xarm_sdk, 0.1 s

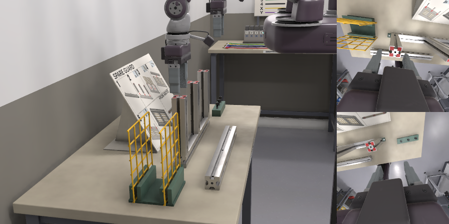R 333 -282 349, 0 0 -100, -1 -100 0, 60. L 382 212 251, 1 0 -100, -8 -100 0, 60. Base. Camera 99 1432 537, 24 -93 -28, -97 -24 -3
right.set_servo_cartesian([333.2, -282.0, 348.6, 179.8, -0.1, -0.5])
right.set_gripper_position(545)
left.set_servo_cartesian([381.9, 212.3, 250.8, 179.9, -0.5, -4.8])
left.set_gripper_position(545)
base.move(0.0, 0.0, 0.0)

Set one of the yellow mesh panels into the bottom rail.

right.set_servo_cartesian([333.2, -281.8, 348.6, 179.8, -0.2, -0.5])
left.set_servo_cartesian([379.5, 246.6, 262.3, 180.0, -0.2, -20.5])
base.move(0.1, 0.0, 0.0)
